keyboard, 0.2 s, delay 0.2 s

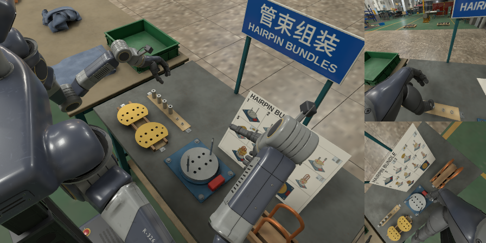R 169 541 396, -48 51 72, 55 81 -21, 96, tips 15 -12 123, 21 106 124, 4 106 125, -13 107 122, -28 104 102. L -77 705 876, 48 85 -21, -38 -2 -93, 44, tips 15 -18 124, 24 -76 125, 6 -77 126, -10 -40 66, -21 -39 59. Base. Camera 942, 0 76 66, 100 -1 0

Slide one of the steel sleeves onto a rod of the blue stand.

R> a4 f29 w2 k1 e1 j8 L> d5 f44 s3 i1 q2 j2 z2
